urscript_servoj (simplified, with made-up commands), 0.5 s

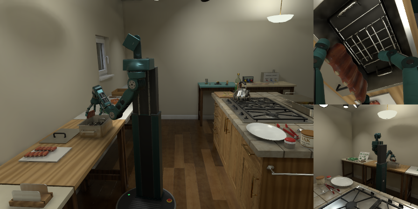R joints 107 36 107 -20 -102 -155, -97 -464 169, 1 -10 -99, 79 62 -5, 129, tips 0 -84 154, 31 18 152, -85 49 144. Torso joints 692. Base. Camera 1511 522 685, -94 -25 -24, -25 97 -3
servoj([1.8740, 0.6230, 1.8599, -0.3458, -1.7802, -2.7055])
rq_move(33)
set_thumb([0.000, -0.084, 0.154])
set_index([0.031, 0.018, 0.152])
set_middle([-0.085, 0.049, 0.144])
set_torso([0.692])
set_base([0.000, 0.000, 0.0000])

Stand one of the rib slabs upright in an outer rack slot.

servoj([1.8748, 0.6225, 1.8632, -0.3438, -1.7810, -2.7036])
rq_move(108)
set_thumb([0.000, -0.069, 0.158])
set_index([0.004, 0.002, 0.142])
set_middle([-0.066, 0.038, 0.153])
set_base([0.000, 0.000, 0.0001])
